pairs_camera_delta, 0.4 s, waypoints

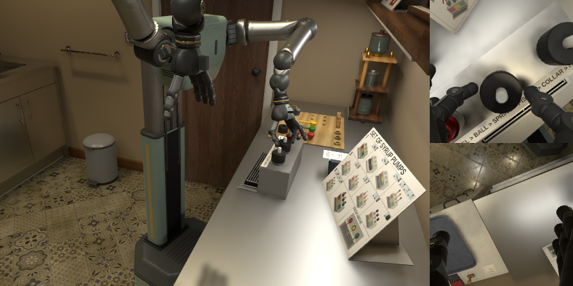R -68 -95 875, -3 89 45, 58 -35 74, 126, tips 0 -75 145, 23 74 147, 0 74 147, -23 74 147. L 278 -8 1375, 12 98 14, -90 17 -41, 57, tips 0 38 145, 23 -83 142, 0 -36 147, -23 -85 143. Base. Camera 1626, 3 -90 -44

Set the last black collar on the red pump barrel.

R: position x=+0 y=+0 z=+0 | L: position x=+1 y=-9 z=-5 grip=+6 thumb thumb_x=+0 thumb_y=+3 thumb_z=+0 index index_x=+0 index_y=-18 index_z=-12 middle middle_x=+0 middle_y=-3 middle_z=+0 ring ring_x=+0 ring_y=-12 ring_z=-9
